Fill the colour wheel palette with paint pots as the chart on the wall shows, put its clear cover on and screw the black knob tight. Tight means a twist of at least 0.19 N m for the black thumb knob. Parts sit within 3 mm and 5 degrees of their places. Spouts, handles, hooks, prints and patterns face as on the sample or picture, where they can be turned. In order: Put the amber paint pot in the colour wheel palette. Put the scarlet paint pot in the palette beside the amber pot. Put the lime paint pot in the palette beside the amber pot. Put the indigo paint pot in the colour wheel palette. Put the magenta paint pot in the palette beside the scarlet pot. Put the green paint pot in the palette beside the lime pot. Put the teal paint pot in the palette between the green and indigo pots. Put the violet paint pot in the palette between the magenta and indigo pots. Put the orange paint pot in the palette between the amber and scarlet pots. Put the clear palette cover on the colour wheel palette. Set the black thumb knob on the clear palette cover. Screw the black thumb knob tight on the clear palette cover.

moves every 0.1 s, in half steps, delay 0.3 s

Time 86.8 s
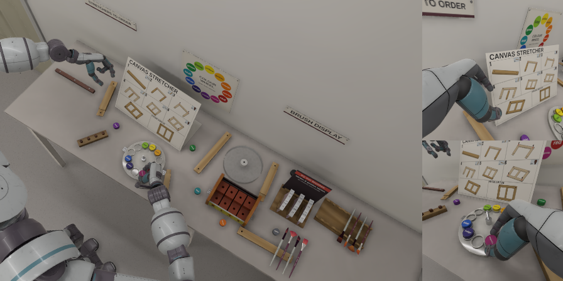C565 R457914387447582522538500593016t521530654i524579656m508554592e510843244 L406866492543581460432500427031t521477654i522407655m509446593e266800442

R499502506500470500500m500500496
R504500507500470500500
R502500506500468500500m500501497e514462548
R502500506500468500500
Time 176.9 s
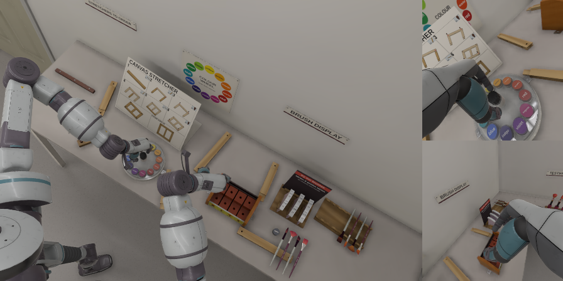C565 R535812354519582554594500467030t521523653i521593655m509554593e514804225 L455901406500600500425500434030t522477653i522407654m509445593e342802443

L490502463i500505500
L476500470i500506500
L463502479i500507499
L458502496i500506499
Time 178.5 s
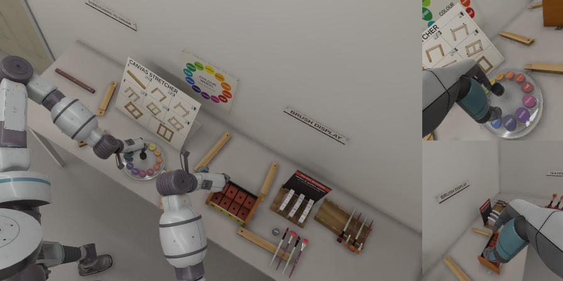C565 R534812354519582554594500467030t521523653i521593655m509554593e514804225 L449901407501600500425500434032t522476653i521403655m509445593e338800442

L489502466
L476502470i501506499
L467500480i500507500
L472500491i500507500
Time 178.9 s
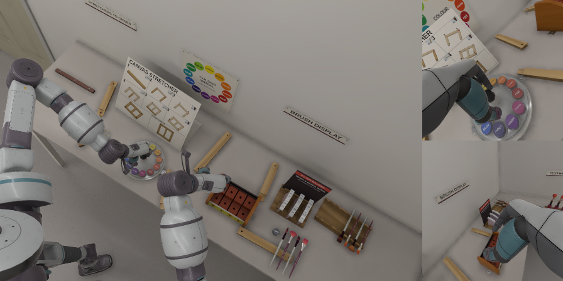C565 R535811354519582554594500467030t521523653i521593655m509554593e514804225 L454901400500600500425501434033t522477653i521402655m509445593e344804443

Li499505500
hold
Li499500500
Li498499500
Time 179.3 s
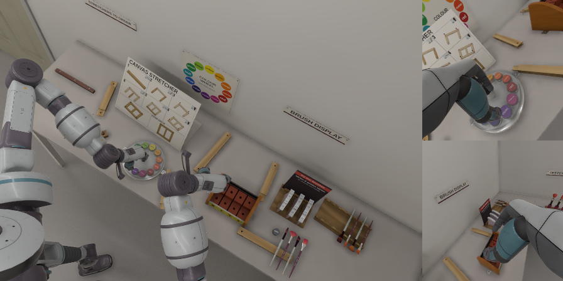C565 R535812354519582555594500467030t521523653i521593655m509554593e514804225 L450901395501600500424501435030t522477653i523408655m509445593e343804443

L495502505i498497500
L480502512i498496500
L470502522i498495500
L474502534i498493500
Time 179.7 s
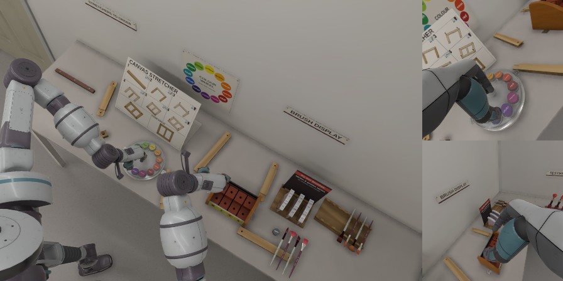C565 R535812354519582554594500467030t521523653i521593655m509554593e514804225 L449901396501600500424501434028t522477653i522412654m509445593e342804443

L488502541i498491501
L505502544i497489501
L522504538i497487501
L538504527i497485501
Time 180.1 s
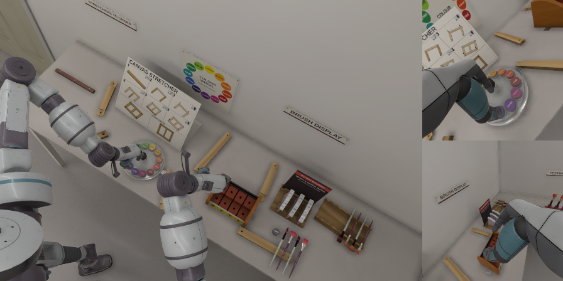C565 R535811354519582555594500467030t521523653i521593655m509554593e514804225 L444901398500600501424501435026t522476653i523414654m509445593e337800442

L545502511i497488500
L544502495i498495500
L535500483i499501500
L523500471i501506500
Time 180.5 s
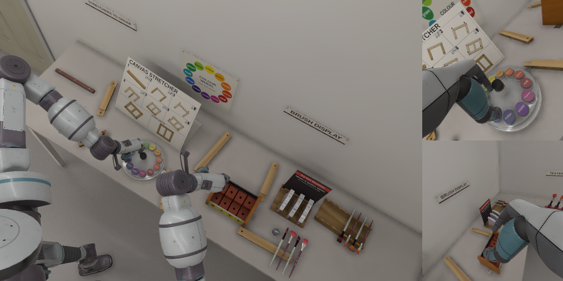C565 R534811354519582554594500467030t521523653i521593655m509554593e514804225 L446901406501600500425501434032t522476653i521404655m509445593e336799442

L509500465i501508500
L495500464
L483500467
L470500475i501507499
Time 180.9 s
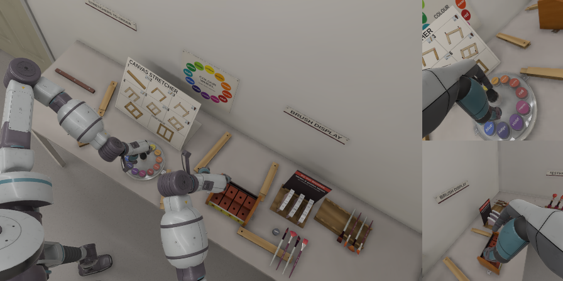C565 R535812354519582554594500467030t521523653i521593655m509554593e514804225 L454902403500600500425500434033t522477653i521401655m509445593e343804443

L461500490i500507499
L456502505i499506499
L461502520
L472502534i498498500
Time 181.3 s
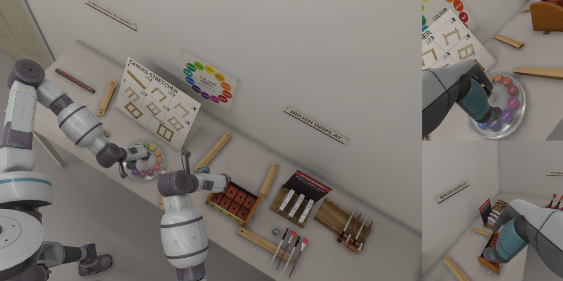C565 R535812354519582554594500467030t521523653i521593655m509554593e514804225 L452902396501600500424501435032t522477653i523405655m509445593e344805443

L488502541i498495500
L505502544i498493501
L520504539i497489501
L534504528i497486502
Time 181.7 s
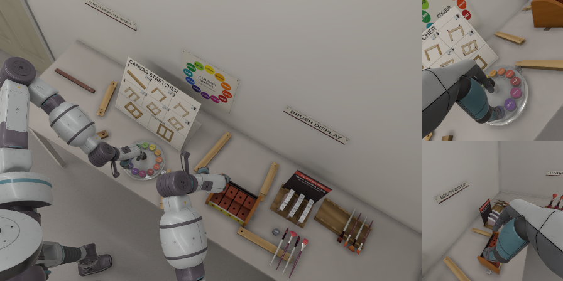C565 R534811354519582555595500467030t521523653i521593655m509554593e514804225 L444901399501600500424501435026t522477653i523415654m509445593e337800442

L543504512i497486501
L547502492i498490501
L538502486
L518500490i499500500
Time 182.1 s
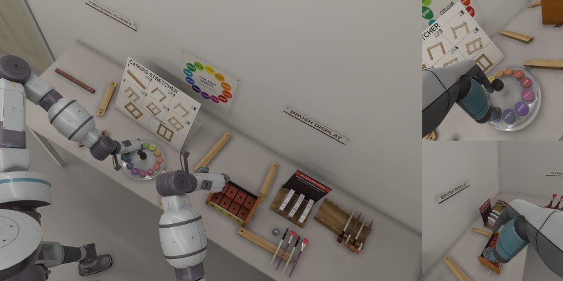C565 R534811354519582554595500467030t521523653i521593655m509554593e514804225 L446902406500600501425501434028t522476653i522411654m509445593e335798442

Li500504500
L498498500i501506499
hold
L501500496i501504499
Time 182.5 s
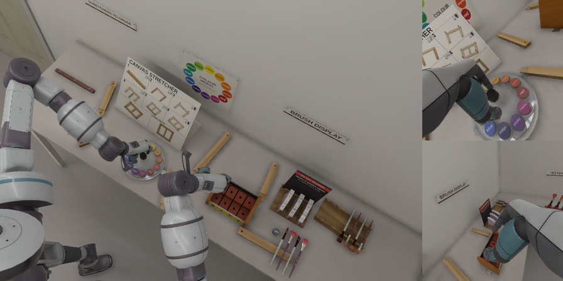C565 R536812354519582554594500467030t521523653i521593655m509554593e514804225 L454902405500600500425500434033t522477653i521401655m509445593e342803443

L503498483i501504500
L503496473i501505500
L495498466
L487498468i500508500
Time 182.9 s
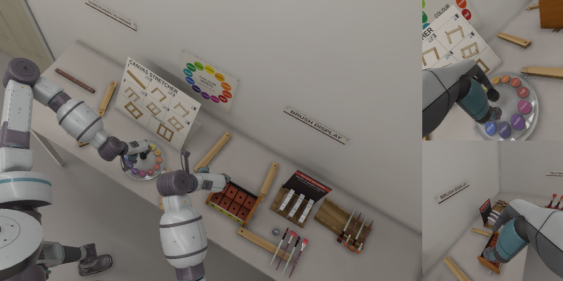C565 R535812354519582554594500467030t521523653i521593655m509554593e514804225 L453902405500600500425500434032t522477653i521404654m509445593e342803443

L476500472i500509499
L468500482i499511499
L462500495
L463500508
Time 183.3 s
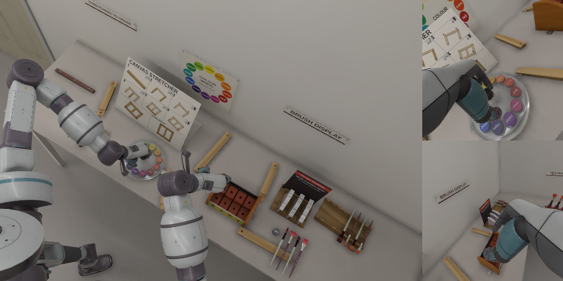C565 R535812354519582554594500467030t521523653i521593655m509554593e514804225 L453902399501600500424500434033t522477653i523402655m509445593e344805443

L467500519i498500500
L477500525i498497500
L486502531i498496500
L499502533i498494500
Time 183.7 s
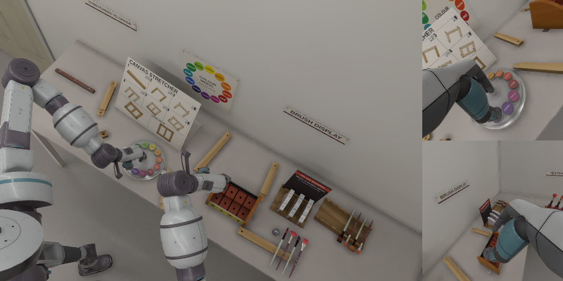C565 R535811354519582555595500467030t521523653i521593655m509554593e514804225 L447902397501600500424501435027t522477653i522414654m509445593e340803443

L509502535i498492501
L521502534i497491501
L534502538i497489501
L544500528i498492500
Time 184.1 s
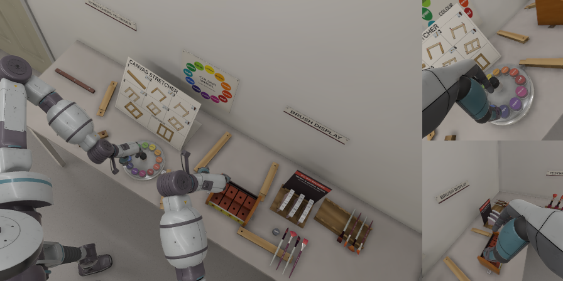C565 R535812354519582555594500467030t521523653i521593655m509554593e514804225 L443902402500600500425501434026t522476653i523415654m509445593e335798442

L550500504i499497500
L542500485i500502500
L524500487
hold
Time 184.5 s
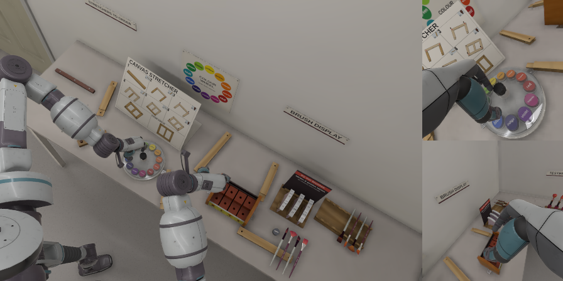C565 R535812354519582554594500467030t521523653i521593655m509554593e514804225 L449902409500600500425500434031t522476653i521405655m509445593e337799442

Li500502500
Li500501500
hold
hold
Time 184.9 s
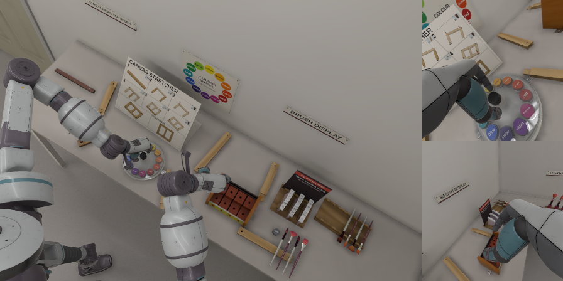C565 R535812354519582554594500467030t521523653i521593655m509554593e514804225 L455902407500600500425500434031t522477653i521406655m509445593e342803443

L502500500
hold
hold
hold
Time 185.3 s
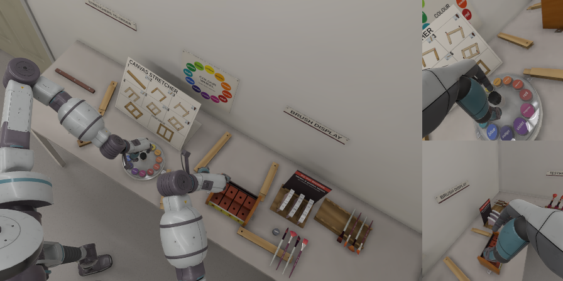C565 R535812354519582554594500467030t521523653i521593655m509554593e514804225 L455902407500600500425500434030t522477653i521407655m509445593e342803443

L503504504t500498500i501504500
L507506505t500496500i501506500
hold
L502500502t500496500i501506500
Li500505500
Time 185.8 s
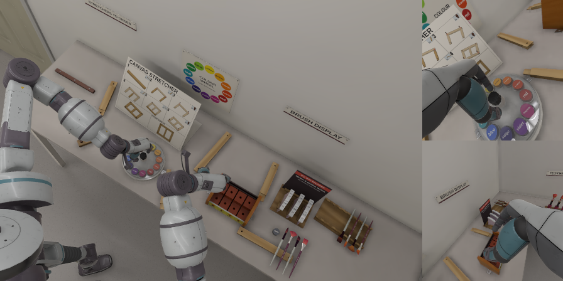C565 R535812354519582554594500467030t521523653i521593655m509554593e514804225 L455902407500600500425500434030t522476653i522408655m509445593e342803443

Lt499497500i500505500
Lt499497500i500505500
Lt500496500i501505500
Lt500496500i501505500
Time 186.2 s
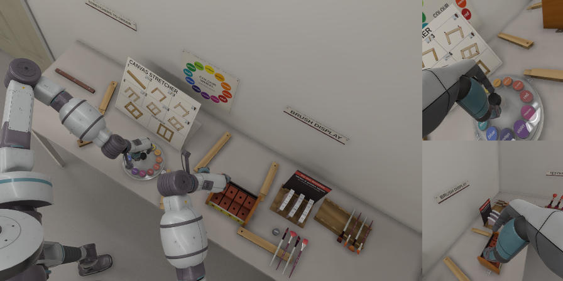C565 R535812354519582554594500467030t521523653i521593655m509554593e514804225 L456902408500600500425500434022t522472653i523415655m509445593e342803443

Lt500499500i500502500
L500500500500502500500t501491498i501510497m500500498
L500500500500516500500t502481495i503519493m500501496
L500500500500530500500t502474493i504525491
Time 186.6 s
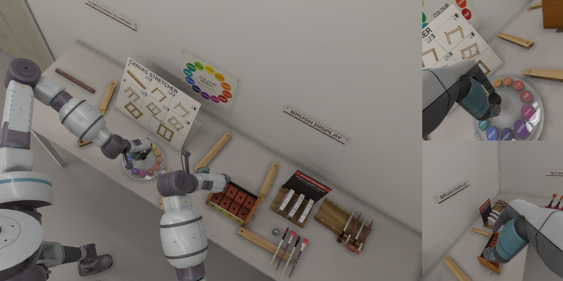C565 R535812354519582554594500467030t521523653i521593655m509554593e514804225 L456902408500600500425500434017t521470653i523420655m509445593e342803443

L500500500500536500500m500500496
L500500500500538500500t502475493i504524492m500500496
L500500500498538500500m500500496
L500500500498538498500m500500496
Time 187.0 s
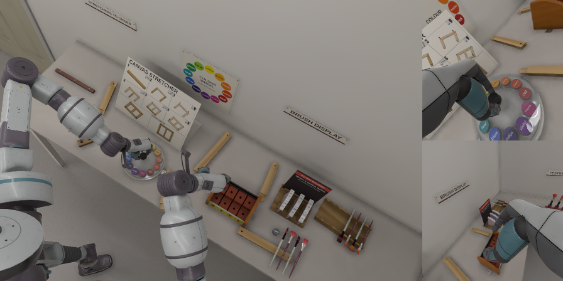C565 R535812354519582554594500467030t521523653i521593655m509554593e514804225 L456903408500600501416500445014t521468653i523422654m509446589e340802443

L500500500498538498500
L500500500498538500500m500500496
L500500500500538500500
L498500500500538500500i504525491m500500496
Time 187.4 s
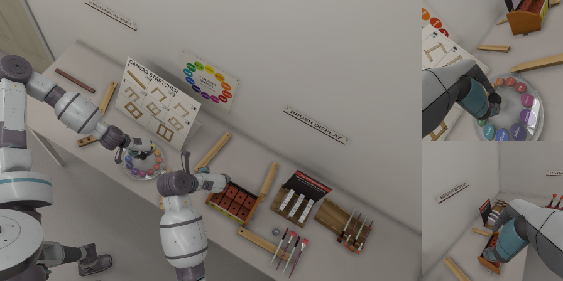C565 R535812354519582555594500467030t521523653i521593655m509554593e514804225 L456903408500600500405500470014t522468653i523421655m509446584e336798442

L498500500498538500500
L498500500498538500500
L498500500498538500500m500499499
L498500500500538500500
